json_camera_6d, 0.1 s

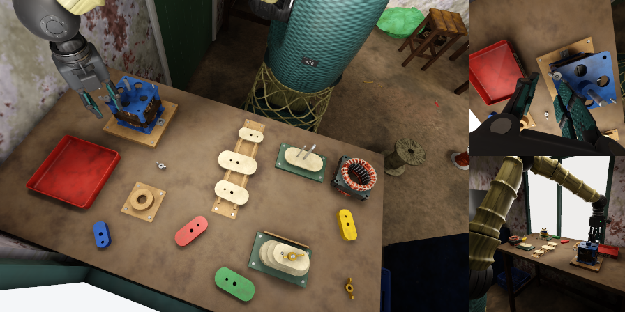R -327 -134 586, -10 45 89, 82 -47 32, 40. Camera 642, 9 -44 -89
{"arm": {"position": [-0.327, -0.134, 0.586], "rotation": [-0.560, -0.764, 0.321, 0.823, -0.467, 0.324], "gripper": 0.040}}

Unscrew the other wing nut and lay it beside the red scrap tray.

{"arm": {"position": [-0.339, -0.152, 0.598], "rotation": [-0.495, -0.798, 0.345, 0.865, -0.411, 0.289], "gripper": 0.040}}
